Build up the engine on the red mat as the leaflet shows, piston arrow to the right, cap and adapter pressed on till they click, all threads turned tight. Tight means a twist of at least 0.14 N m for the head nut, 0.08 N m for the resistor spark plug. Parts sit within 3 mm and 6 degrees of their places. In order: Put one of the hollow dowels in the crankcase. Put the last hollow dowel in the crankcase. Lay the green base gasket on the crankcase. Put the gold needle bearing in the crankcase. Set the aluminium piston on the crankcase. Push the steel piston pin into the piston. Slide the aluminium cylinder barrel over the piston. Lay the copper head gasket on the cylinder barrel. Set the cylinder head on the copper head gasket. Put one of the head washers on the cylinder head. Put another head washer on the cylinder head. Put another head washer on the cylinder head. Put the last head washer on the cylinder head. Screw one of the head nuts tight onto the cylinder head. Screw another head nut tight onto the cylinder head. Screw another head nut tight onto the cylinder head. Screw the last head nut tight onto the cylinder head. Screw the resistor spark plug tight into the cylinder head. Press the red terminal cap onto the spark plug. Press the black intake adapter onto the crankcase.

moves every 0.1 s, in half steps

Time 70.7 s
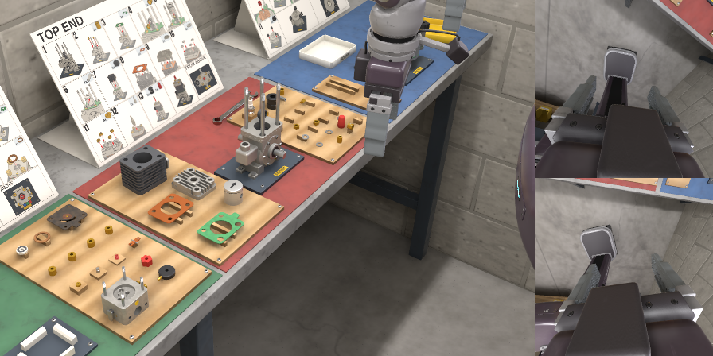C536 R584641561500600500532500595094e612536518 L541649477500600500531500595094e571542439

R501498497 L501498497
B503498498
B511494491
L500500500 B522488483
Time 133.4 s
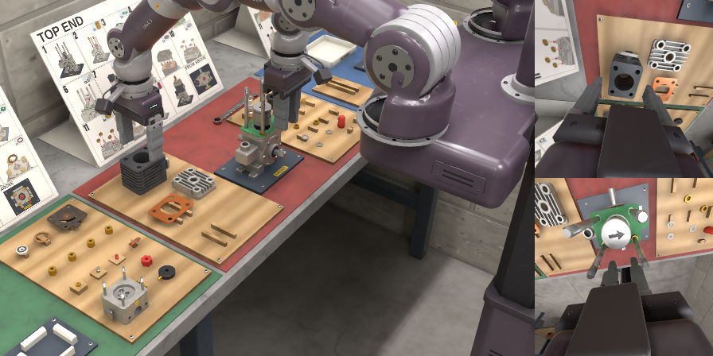C536 R510697559500600500559500581025e535574556 L439707549500600500576500435074e484606518

hold
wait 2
R504498500
hold
hold
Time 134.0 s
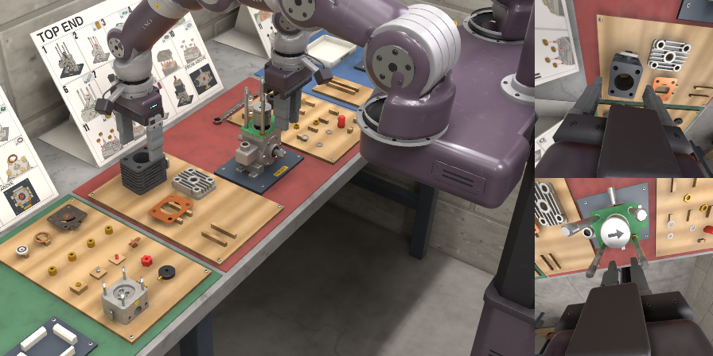C536 R510697559500600500559500581025e535574556 L439707549500600500576500435074e484606518

hold
R508490505 L503510498
R514482515500498500500 L503524498
R533488543500494500500 L502536499
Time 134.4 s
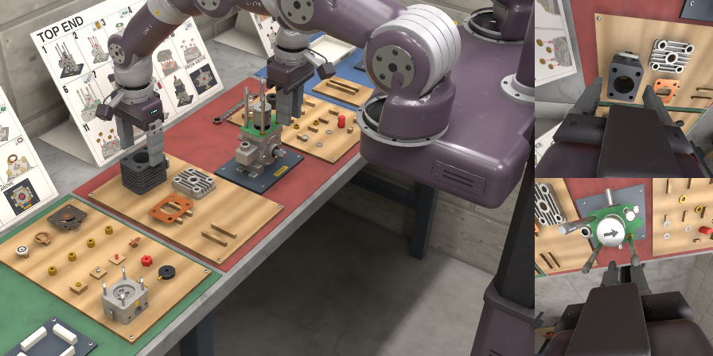C536 R512695561500600500558500582025e536572557 L439711548500600500576500435074e484608518

R555500570500492500500 L503542501
R570514591500490500500 L504532502
R582528602500488500500 L506516501501500502471
R583546604502488499500 L504504500
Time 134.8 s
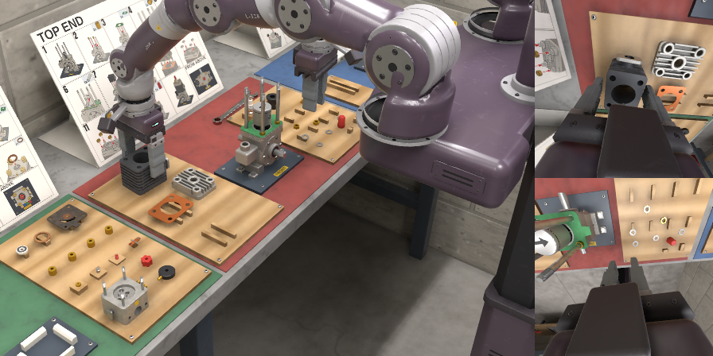C536 R527699581500600499551501586025e541572573 L439717549500600501576500435059e483614518

R579558597502488499500
R568558583502488499500
R552552565500490500500
R529544539
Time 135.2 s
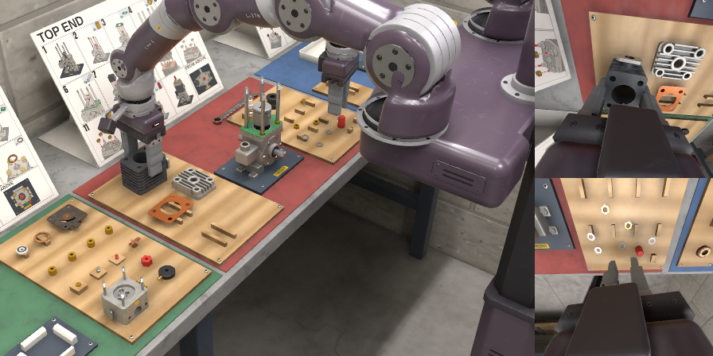C536 R540712597500600499544501590025e545583592 L439717549500600501576500435058e483614518

R509536518
R499518506
R498504501
R500498500
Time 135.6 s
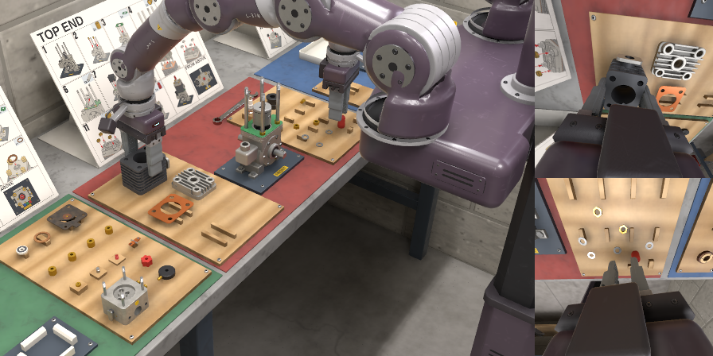C536 R540716598500600499544500590025e546588594 L439717549500600501576501435058e483614518

Re508504490
hold
hold
hold
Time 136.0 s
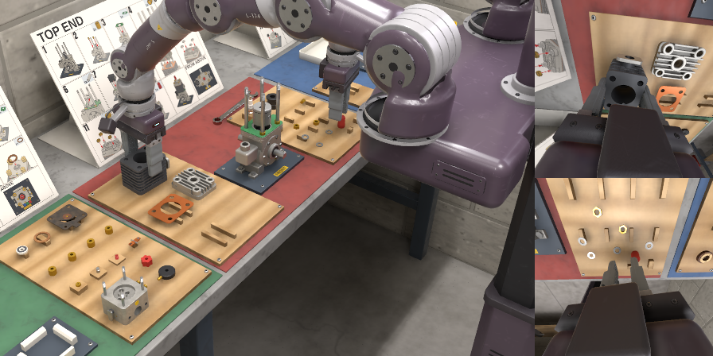C536 R540716599500600500544500590025e547589593 L439717549500600501576501435058e483614518

L502480499
L504460500
L519432505
L539408509500498500500
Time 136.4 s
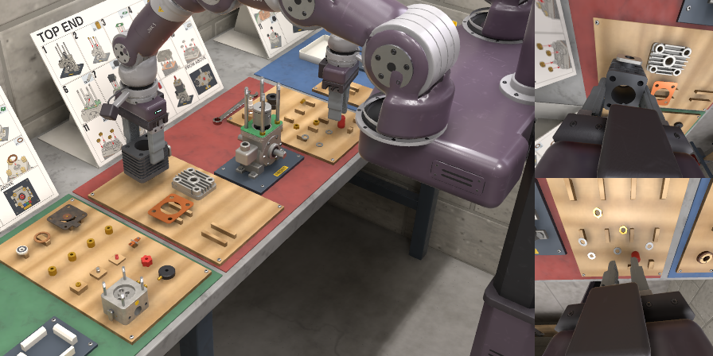C536 R540716599500600500544500590025e547589593 L441707550499600501576501435058e484606518

L556390515499496498500
L569384516499496498500
L573382519499496498500
L574384520499496498500
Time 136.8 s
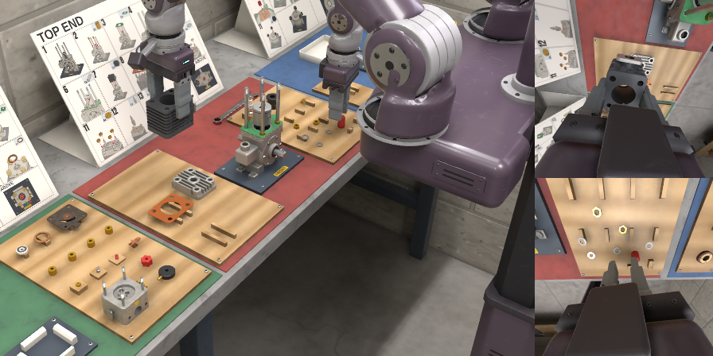C536 R540716599500600500544500590025e547588593 L455683554499600501578502437058e494582519

L580392523499496498500
L591404526501496497500
L608426530501496497500
L620450534499494498500
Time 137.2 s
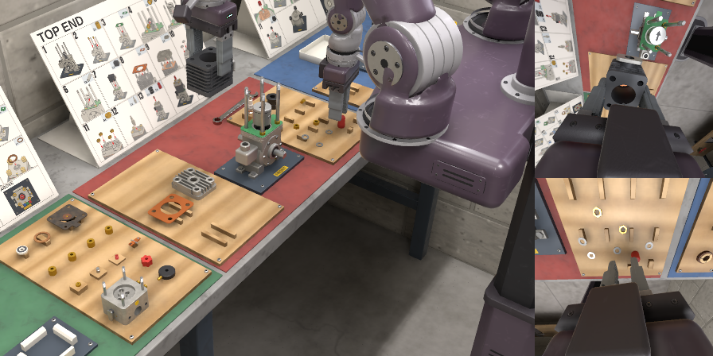C536 R540716599500600500544500590025e547589593 L476665560499600501580501440058e509564518

L620474534
L610490531501496497500
L582504522
L551514513
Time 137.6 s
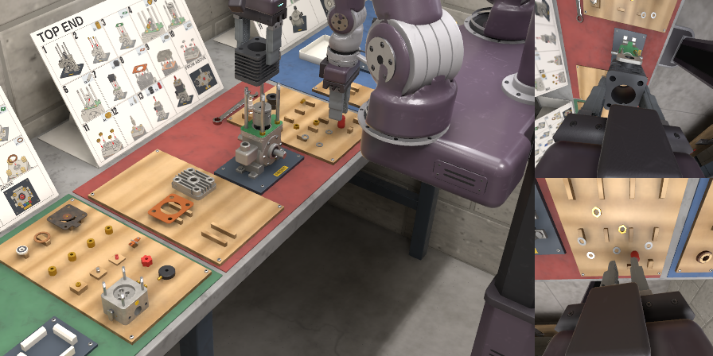C536 R541716599500600500544500590025e547589593 L496665567500600501581501442058e521560521

L524522504
L509520499
L502510496
L501500497
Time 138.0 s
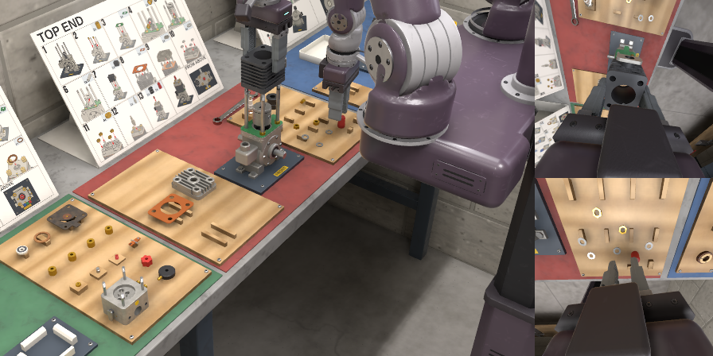C536 R540716599500600500544500590025e547589593 L498669567500600501581500442058e521562523

hold
hold
L502502499
L501512497
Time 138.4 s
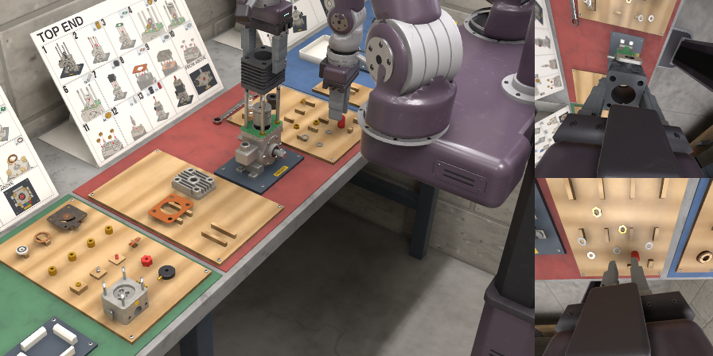C536 R540716599500600500544500590025e547589593 L498670567500600501581501442058e521562523

L501526497
L501538497
L501546497
L501548497
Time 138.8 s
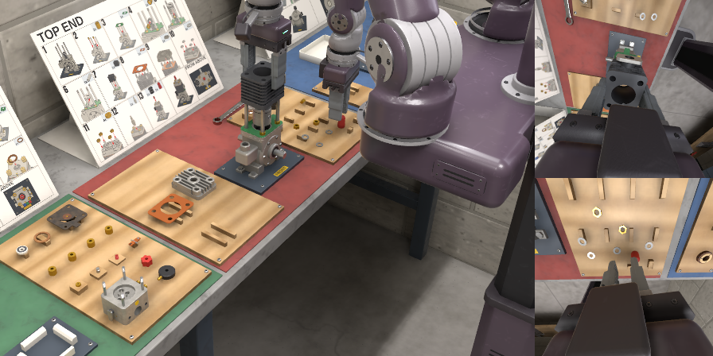C536 R540716599500600500544500590025e547589593 L498679567500600501581500442058e519567526

L502540499
L502532499
L502538496
L501544497
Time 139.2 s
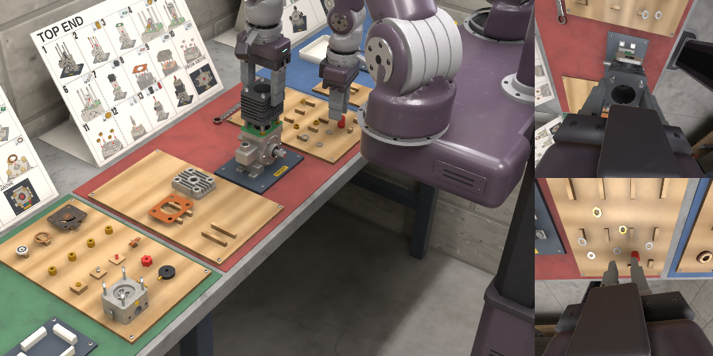C536 R540716599500600500544500590025e547588593 L498689567500600501581500442058e518573530

L501536497
L502524499500500500514
hold
L502500496
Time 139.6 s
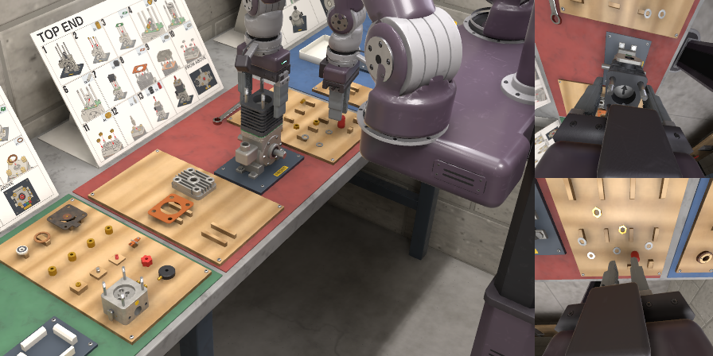C536 R540716599500600500544500590025e547589593 L498693568500600501581500442072e516578532

hold
hold
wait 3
L500498496
hold
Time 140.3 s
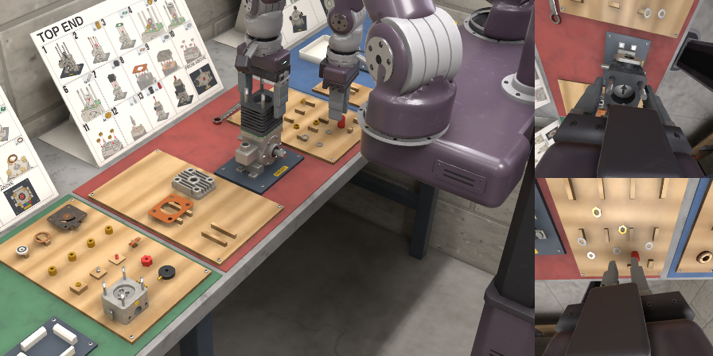C536 R540716599500600500544500590025e547589593 L498693567500600501581500442072e516578532

hold
hold
L501482497
L501462497
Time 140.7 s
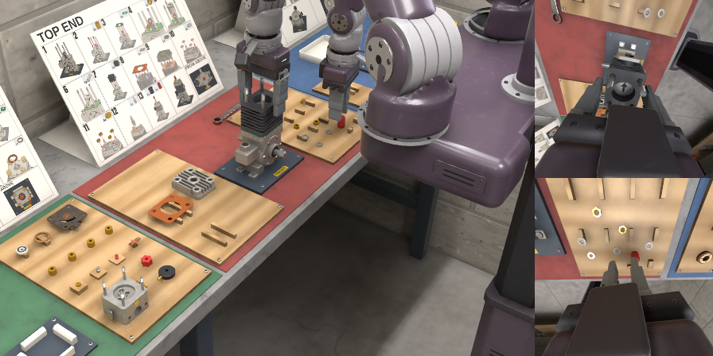C536 R540716599500600500544500590025e547589593 L497691567500600501581500442072e517577531

L502434499
L500418496
L489432486
L475460471498500501497
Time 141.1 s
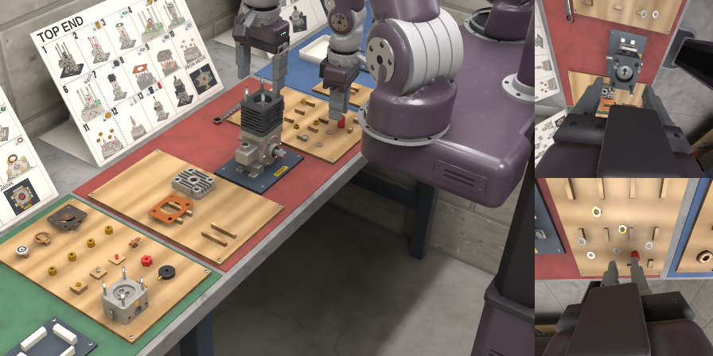C536 R541716599500600500544500590025e547589593 L496677565500600501581501442071e519567526

L450486449
L427506428500498500500
L415530416
L415552412
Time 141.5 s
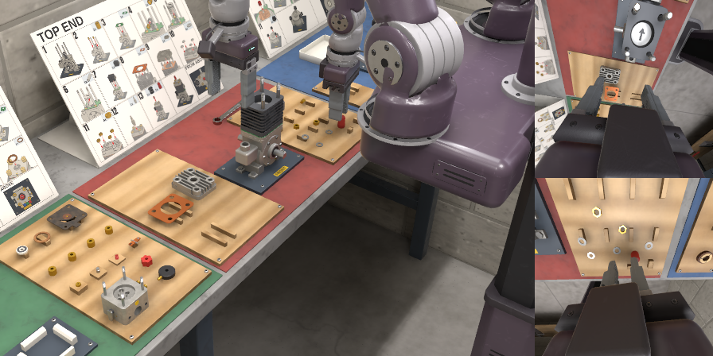C536 R540716599500600500544500590025e547589593 L480680550500600501582501443069e510566518

L419570418498500501500
L425584424
L426590426
L429588426
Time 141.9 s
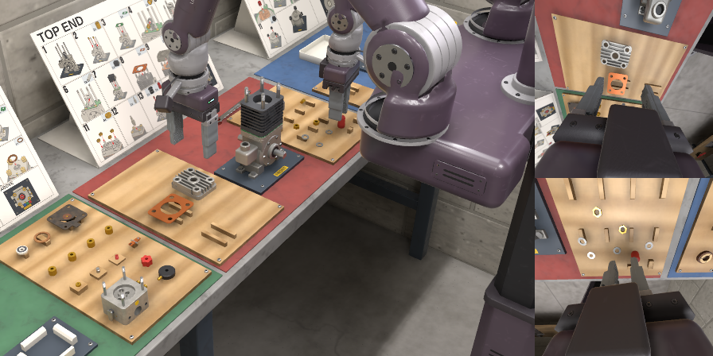C536 R540716599500600500544500590025e547589593 L464699534501600501582500443069e495579513

L438582435
L450572446
L471558468
L490542487
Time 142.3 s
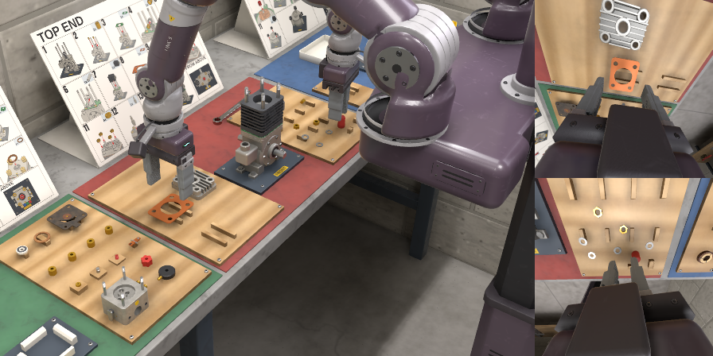C536 R540715598500600500544500590025e547588593 L455713524501600501582500443069e485593508

L499522498499498503500
hold
hold
hold
